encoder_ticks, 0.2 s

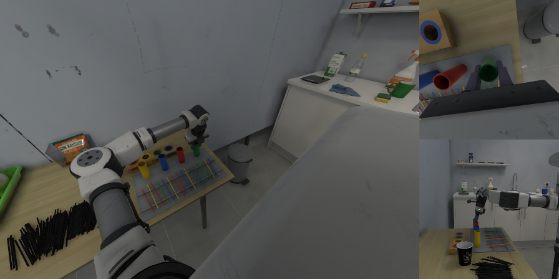R joints -7 94 89 97 101 88 99, 695 -361 74, 26 -5 -96, -16 -99 1, 33. Torso joints 524. Base. Camera 234 -56 576, 58 -50 -64, -66 -75 0
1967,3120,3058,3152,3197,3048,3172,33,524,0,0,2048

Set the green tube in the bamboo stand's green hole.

1967,3136,3042,3149,3179,3061,3177,22,524,0,0,2048
